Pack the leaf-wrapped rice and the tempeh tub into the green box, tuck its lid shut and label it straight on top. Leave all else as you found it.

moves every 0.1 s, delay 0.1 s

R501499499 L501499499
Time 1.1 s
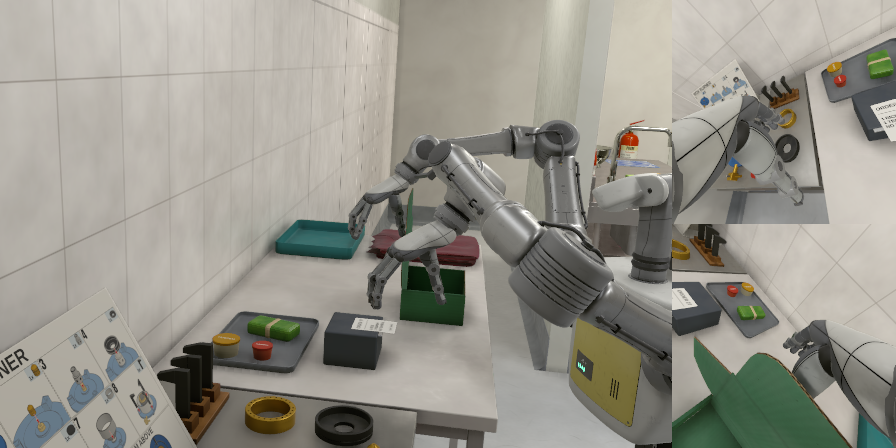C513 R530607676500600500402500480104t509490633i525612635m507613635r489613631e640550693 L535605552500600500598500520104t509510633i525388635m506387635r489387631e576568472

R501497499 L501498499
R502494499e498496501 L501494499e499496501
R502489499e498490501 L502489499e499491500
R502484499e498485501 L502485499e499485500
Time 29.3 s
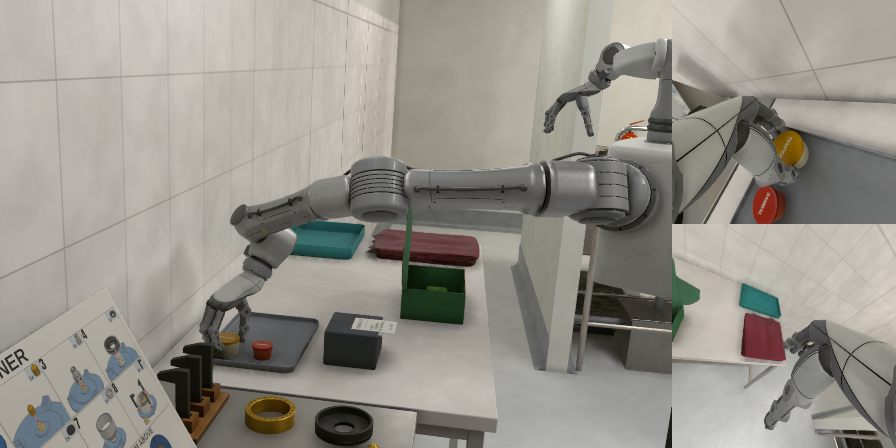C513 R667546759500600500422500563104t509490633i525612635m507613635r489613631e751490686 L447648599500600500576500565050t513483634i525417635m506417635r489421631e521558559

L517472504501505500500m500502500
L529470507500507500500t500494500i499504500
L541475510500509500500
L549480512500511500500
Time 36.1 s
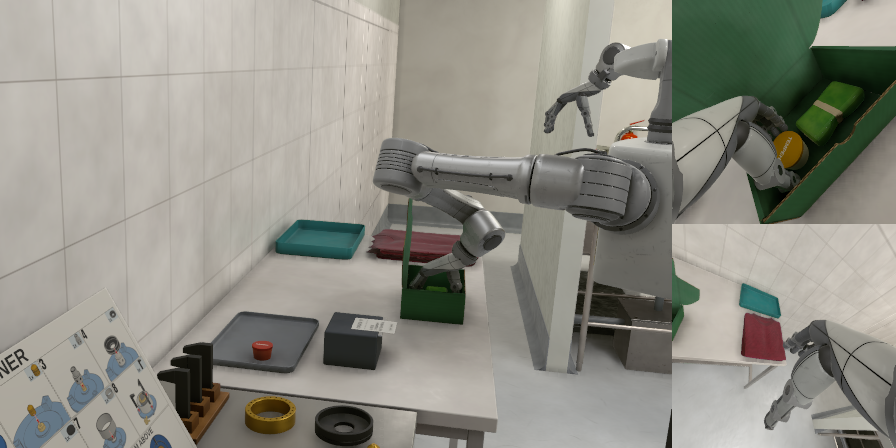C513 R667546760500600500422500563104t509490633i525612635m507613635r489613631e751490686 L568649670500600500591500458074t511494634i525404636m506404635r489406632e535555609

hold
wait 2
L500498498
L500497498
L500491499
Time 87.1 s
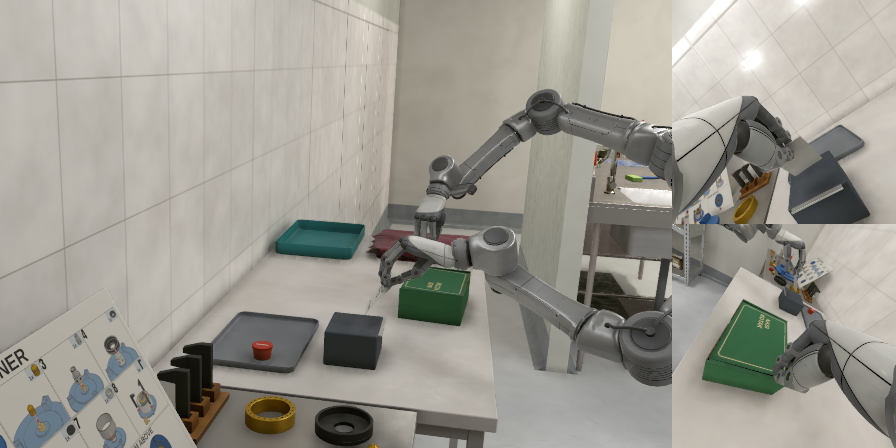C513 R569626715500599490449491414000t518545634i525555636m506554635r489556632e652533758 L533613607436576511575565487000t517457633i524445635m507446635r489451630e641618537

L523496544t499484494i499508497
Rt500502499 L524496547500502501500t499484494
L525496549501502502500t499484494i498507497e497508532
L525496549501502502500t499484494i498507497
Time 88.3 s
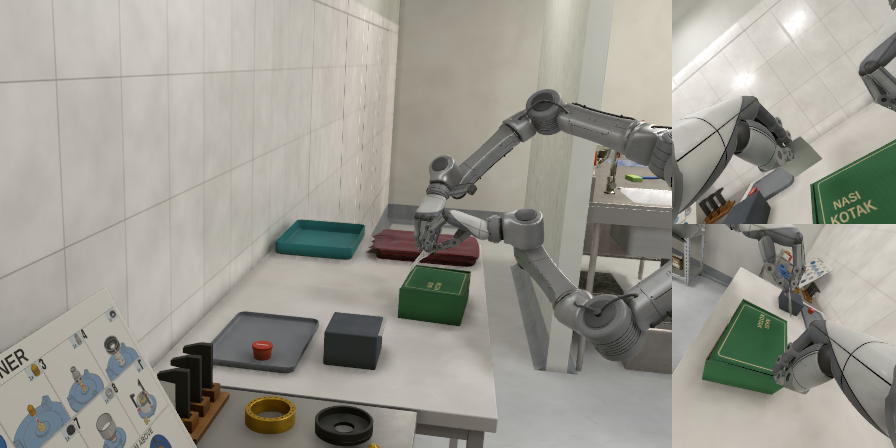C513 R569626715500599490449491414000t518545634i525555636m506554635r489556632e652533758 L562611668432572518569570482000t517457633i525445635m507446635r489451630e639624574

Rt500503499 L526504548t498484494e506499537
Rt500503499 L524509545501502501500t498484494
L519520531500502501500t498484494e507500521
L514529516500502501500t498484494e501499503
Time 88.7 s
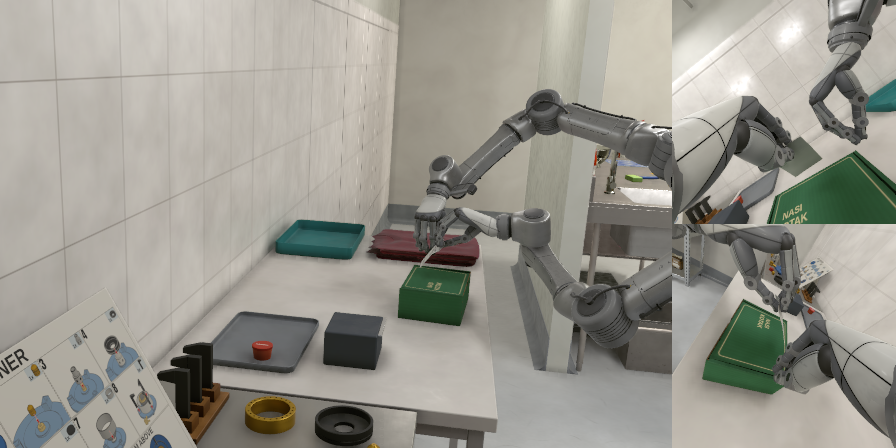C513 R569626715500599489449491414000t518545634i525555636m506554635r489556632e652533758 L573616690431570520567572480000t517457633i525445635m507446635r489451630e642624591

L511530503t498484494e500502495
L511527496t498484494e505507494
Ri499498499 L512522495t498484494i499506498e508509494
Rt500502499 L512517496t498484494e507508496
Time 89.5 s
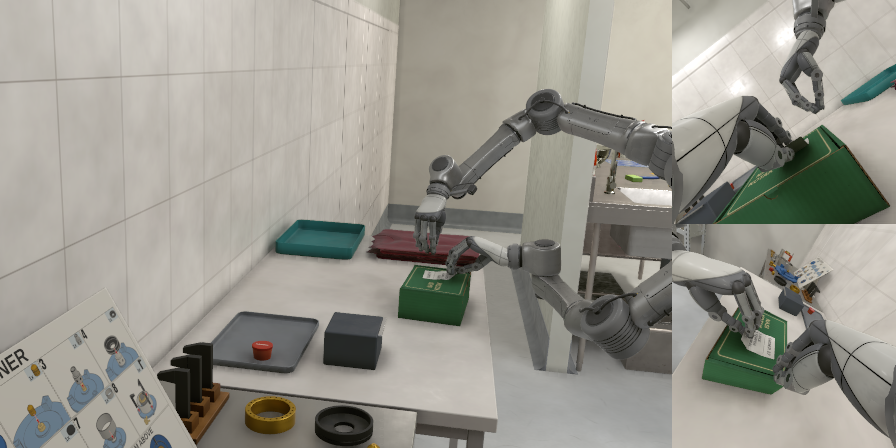C513 R569626715500599489449491414000t518544633i525555635m506554634r489556632e652533758 L580632689431569521566572479000t517457634i524445635m507446635r489451630e647629587

Lt498484493m499508495
Lt497484493r500501500
Lt497484494
Rt500503499i499497499 L501498498500502500500t497484494
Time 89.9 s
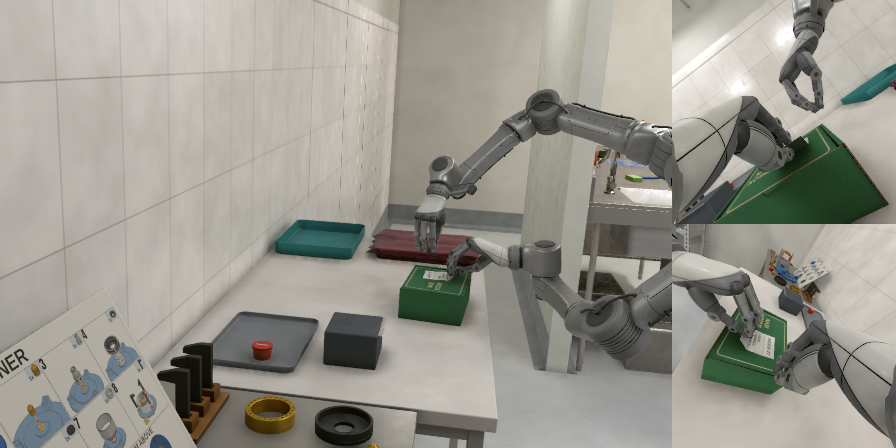C513 R569626715500599489449491414000t518544633i525555635m506554634r489556632e652533758 L580632689431569521566572479000t517457633i524445635m507446635r489451631e647629587

L500498497500504500500t497484494m498509496
Rt500503500 L500499496501505500500t497484494i499506497
Ri500497499 L500499496501505500500t497484494m499508496
L501499497t497484494
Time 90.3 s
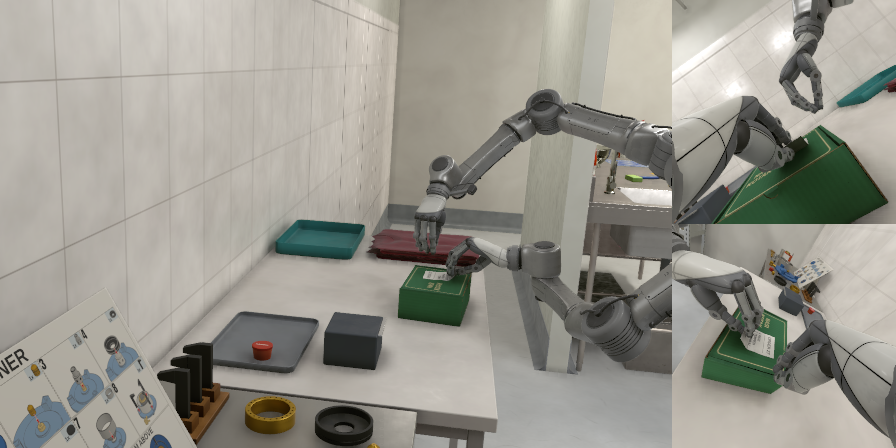C513 R569626715500599489449491414000t518544634i525555635m506554635r489556632e652533758 L580632689433569525565572476000t517457633i524445635m506447635r489452630e646628584

Lt497484494
Lt497484494
Lt497485494
R501499498 Lt496485494
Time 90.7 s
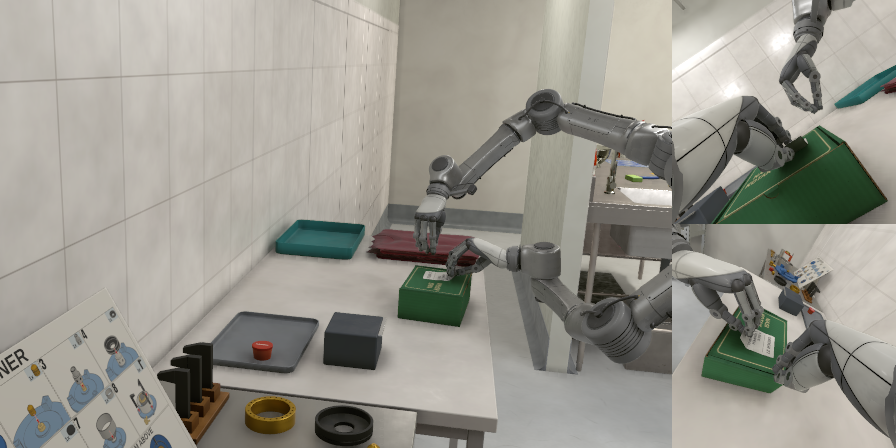C513 R569626715500599489449491414000t518545634i526555636m506554635r489556632e652533758 L580632689433569526565572475000t517457633i525444635m507447635r489452630e645628583

R500499493 Lt496484494
R498500486e492507495 Lt496484494
R495502474e488510492 Lt496485494
R493504464500501500500e484509488 Lt496485494
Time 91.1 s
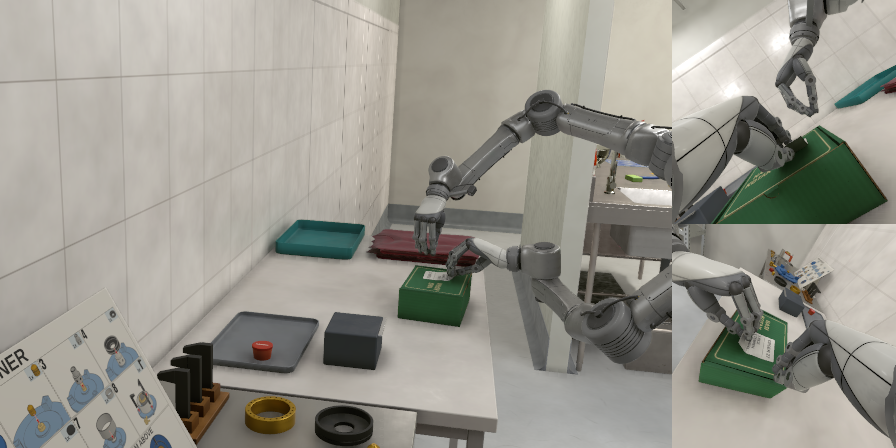C513 R567626709500599490449491414000t518545634i526555636m506554635r489556632e650535757 L580632688433569526565572475000t517457633i525444635m507446635r489452630e645629583

R492504459e481507484 Lt496485494
R493505462500501500500 Lt496485494i499506498
R496508474 Lt496485494
R498510487 Lt496485494
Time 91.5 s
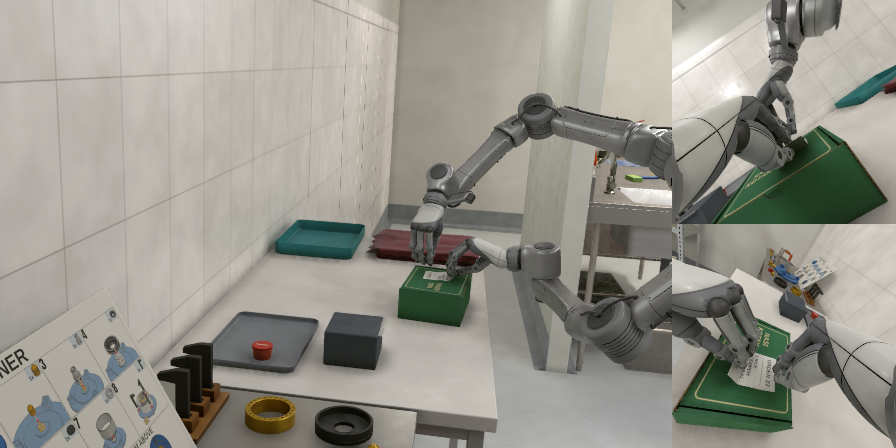C513 R564629694500599490448491415000t518545634i526555636m506554635r489556632e643537751 L580632688433569526565572475000t517457633i525444635m507446635r489452630e645628583

R500511495 Lt496485494
R501510498 Lt495485494
R502508499 Lt495485494
R502506499 Lt495485494
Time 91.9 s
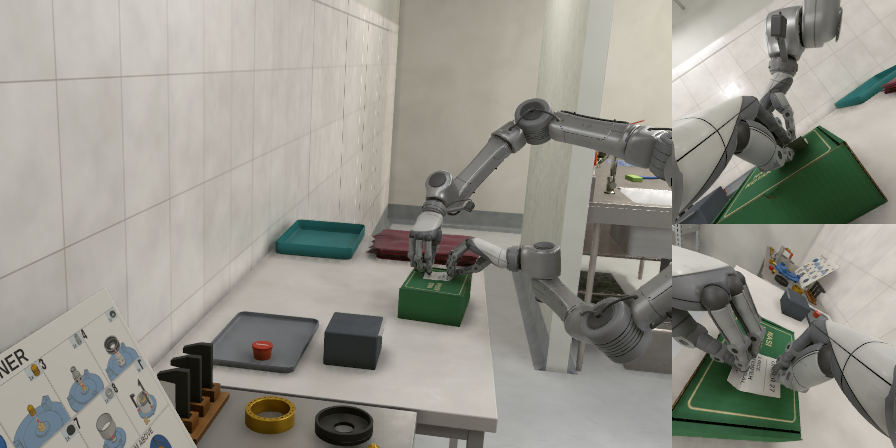C513 R564634693500599489448491415000t518545634i526555636m506554635r489556632e642540750 L580632689433569526565572475000t517457633i525444635m507446635r489452630e645628583

R501505499t501506497i499495498m500498499 Lt495485494
R501505499t503516493i497490496m500495498 Lt495485494
Rt505525488i496485493m500493497 L500499499t495485494
Rt505524488 Lt495485494
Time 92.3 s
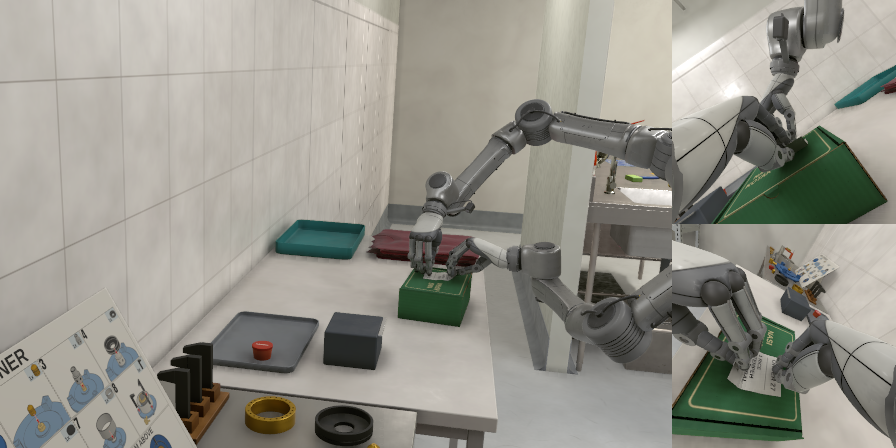C513 R564634693500599489448491415000t518547633i525555635m506553634r489556632e642540750 L580632689433569526565572475000t517457633i525444635m507446635r489452630e645628583

Rt504519491i497487495m499495498 Lt496488495i499504498m499506496
Rt504521490i495486494m499495498 L501497499t499496499i500501500m500502499
Rt504521490 L500496499t500501500i500499500m500499500
L501496499r500499500
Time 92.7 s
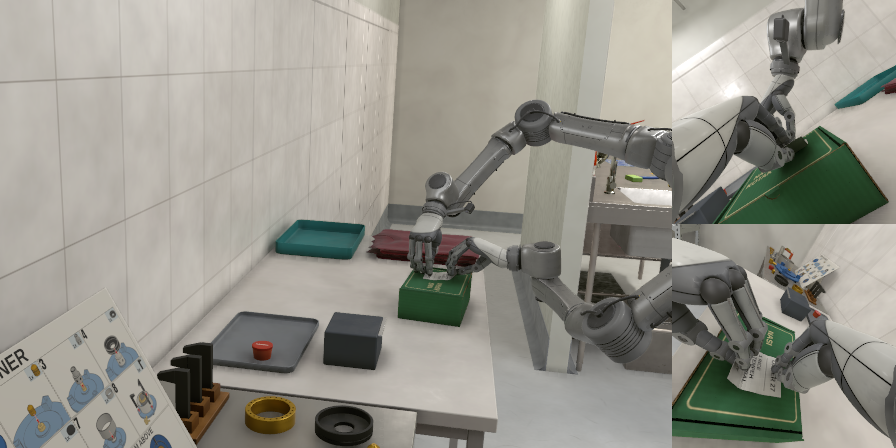C513 R563634693500599489448491415000t518549632i527554635m506551633r489556632e642541750 L580632688433569526565572475000t517457634i525444635m507446635r489452630e645628583

L501496499t500501500i500499500m500499500r500498500
Rt502522490i494486493 L501497499t500501500i500499500m500499500
Rt502522490 L501497500t500503500i500497500m500497500r500496500
Rt502522490i495485493 L502498499t499508500i500492500m500491500r500492500
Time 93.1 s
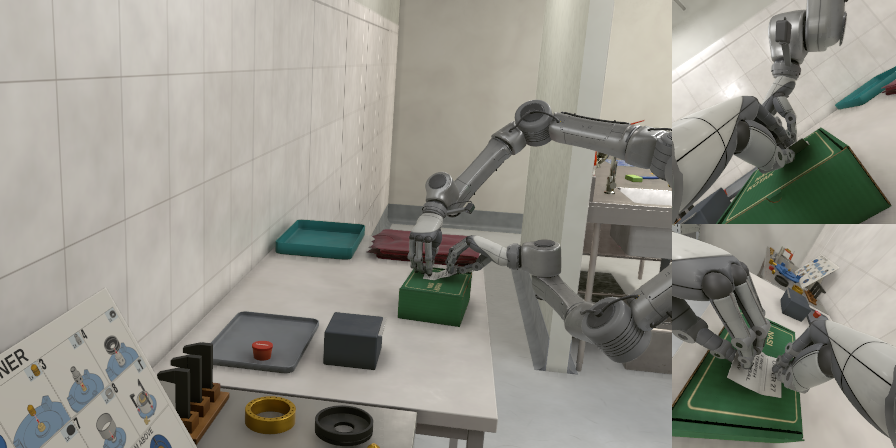C513 R564634693500599489448490415000t518549632i525556636m506550633r489556632e642541750 L580631688433569526565572475000t517459634i525443635m507444635r489450630e645628583

Rt502523489i498482492 Lt498512500i500490500m500488500r500486501
Rt502523489 L503498498t498512500m500490500r500490500
Rt502523489 Lt498510500i500495500r500490501
Rt502523489 L503498498r500493501
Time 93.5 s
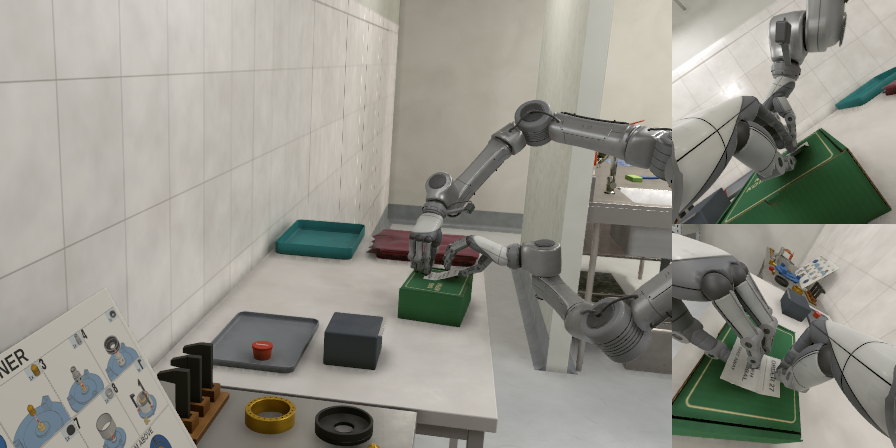C513 R564634693500599489448490415000t518548633i518558636m505550633r489556632e642541750 L580631688433569526565572475023t515471634i525432635m507432635r489436631e645628583

Rt502523489 Lt499505500
Rt502523489 L504498499t500503500
Rt502523489 Lt500501500r500499500
Rt502523489
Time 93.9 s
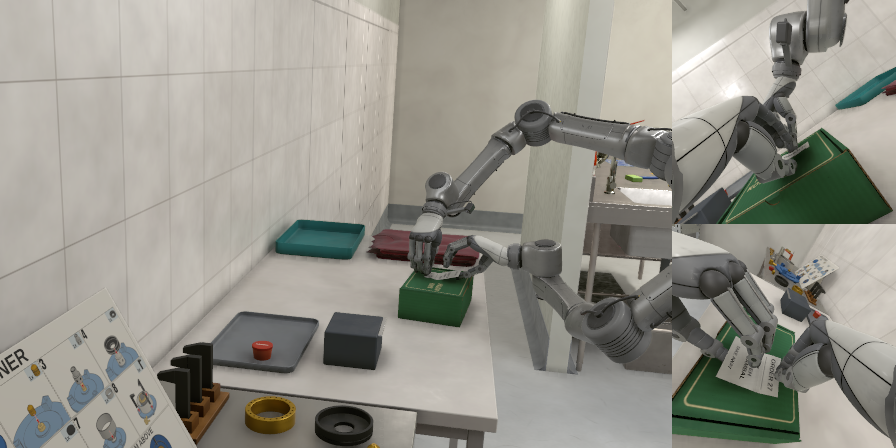C513 R564634693500599489448490415000t518548633i519557636m505550633r489556632e642541750 L581630688433569526565572475027t515474634i525431635m507431635r489431632e645628583

Rt502523489 L503499499t500499500
Rt502523489 L503499499t500499500
Rt502523489 L504499499t500498500
Rt502523489 L505499498t500498500
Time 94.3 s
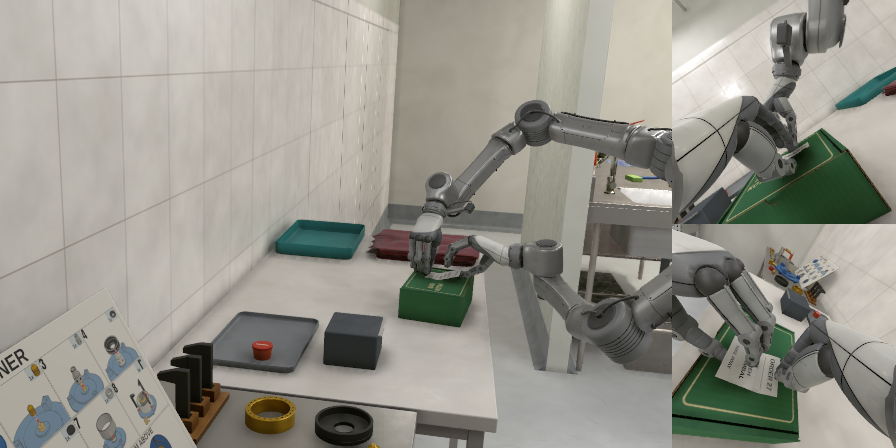C513 R564634693500599489448490415000t518548633i519557636m505550633r489556632e642541750 L581630688433569526565572475025t515473634i525431635m507431635r489431632e645629583

Rt502523489 L505498498t500498500
Rt502523489 L505499497t500497500
Rt502523489 L506499497t501497500
Rt502523489 L505499498t500497500
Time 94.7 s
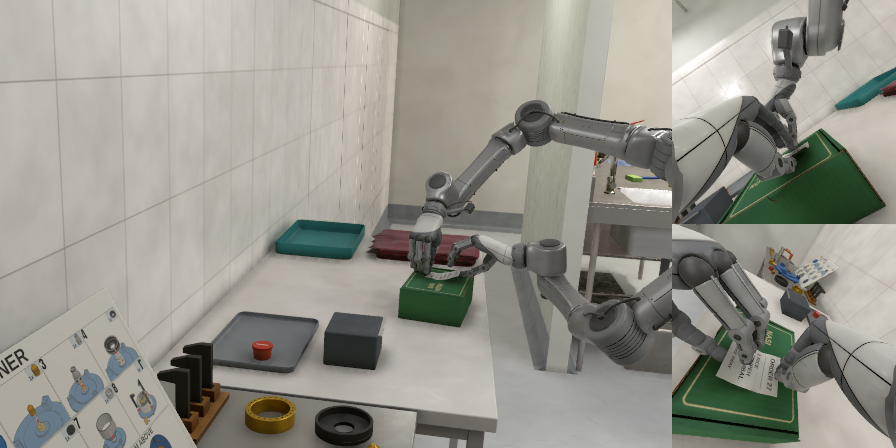C513 R564634693500599489448490415000t518548633i519558636m505550633r489556632e642541750 L583630688433569526565572475023t515470634i525431635m507431635r489431632e646629582

Rt502523489 L504499498
Rt502523489 L503499499
Rt502523489 Le496497499
Rt502523489
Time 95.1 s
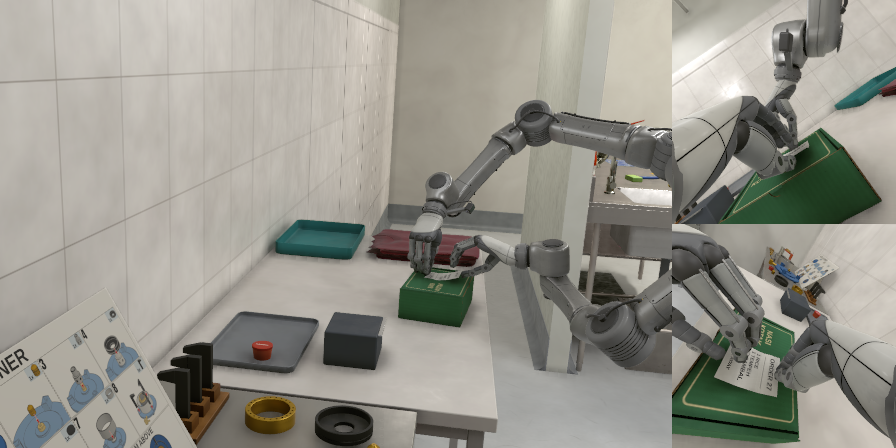C513 R564634693500599489448490415000t518548633i519558636m505550633r489556632e642541750 L585630687433569526565572475020t516468634i525431635m507431635r489431632e647630582

Rt502523489
R502503500t502523489 L501499498t500503500i500497500m500497500r500497500
R502499500t502523489 L501497495t499506500i500494500m500493500r500494500
R505494499t502523489 L501493490t499509500i500491500m500490500r500491500
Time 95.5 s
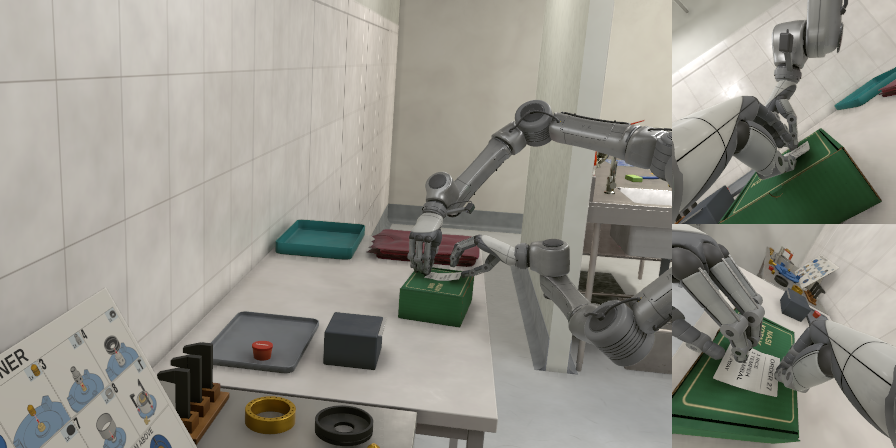C513 R564634693500599489448490415000t518548633i519558636m505550633r489556632e642541750 L585630687433569526565572475023t515469634i525430635m507430635r489429632e646629581

R514491495501501500500t502523489 L502487481t498510500i500490500m500489500r500490500
R524489491t502523489 L504482472t498511500i500489500m500489500r500489500
R531492489500501500500t502523489 L505477465r500492500e495498471
R532496489500502500500t502523489 L504475461t499505500i500495500e494496468
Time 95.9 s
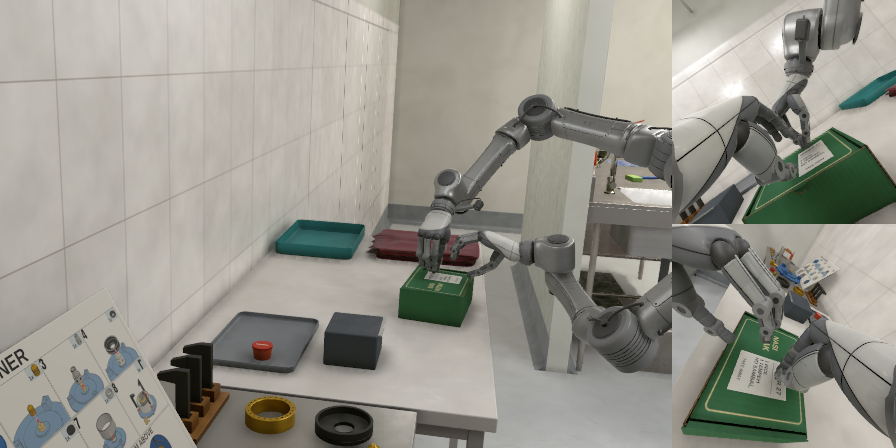C513 R572631690499599490447491416000t518548633i519558636m505550633r489556632e646536754 L586623676433569527565572475051t513482634i525416635m507415635r489415632e645630571

R524503492t502523489 L503477464e496496471
R515507495t502523489 L502481469e497496476
R508510497t503515493i503486494m500499499 L501487478
R504509498t501506497i505491497m501501500 L501491486
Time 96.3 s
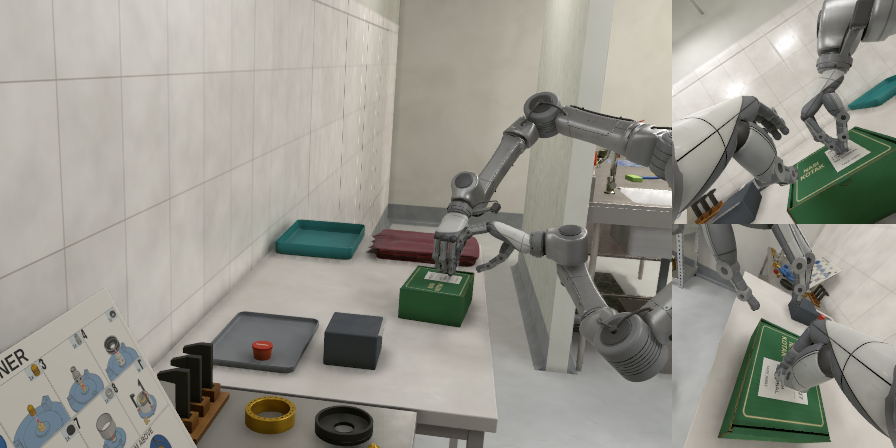C513 R579634688499599490446491416000t518548633i520558636m505550634r489556632e649536757 L587615663433569527565572475054t513484634i525414635m507414635r488414632e644628561

R502505498t500498500i505496499m501503501 L501495493
Rt500497500i502497499
R502501499
Rt502509496i498492497m499500500
R501500499t503514495i497490496m500499500
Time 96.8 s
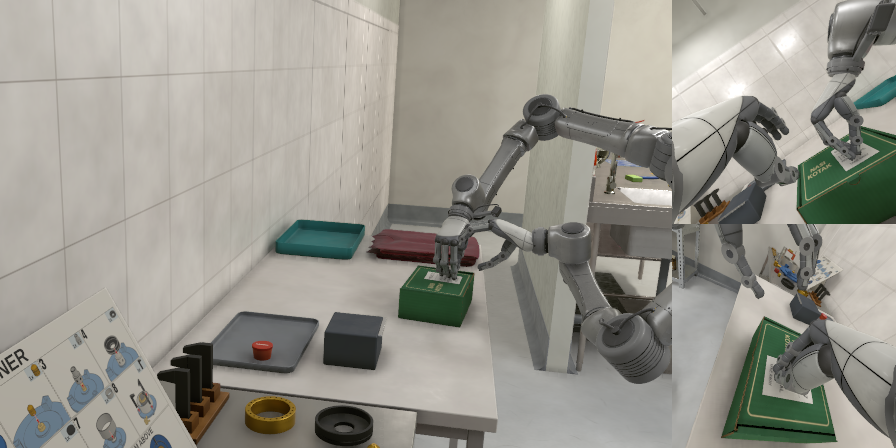C513 R580635688499599490446491416000t518546633i525556636m506551633r489556632e649537757 L587614662433569526565572475054t513484634i525414635m507414635r488414632e644628560

R501495499t501505498i499497498m500506501r499506500
R502487500t498487501i501512500m501515502r500511500
R505475505t496475502i501518500m500525502r500522500
R510467512t496476502i502520500m500520501
